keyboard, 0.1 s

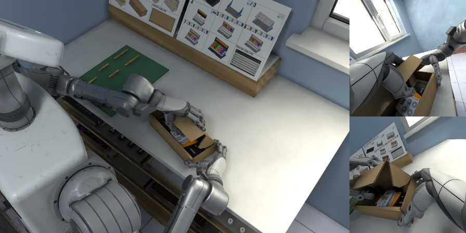R 106 1039 689, -53 45 72, 80 -2 59, 104, tips 9 -10 131, 23 123 128, 7 121 129, -11 121 127. L 54 969 735, 35 90 -24, -92 38 6, 74, tips 14 -20 134, 23 -114 133, 6 -105 135, -11 -106 131. Base. Camera 1854, 1 77 64, 100 -1 0

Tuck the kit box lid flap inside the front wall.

R> x3 L> f1 x2 thumb -2 7 0 index 1 -4 -1 middle 0 -3 0
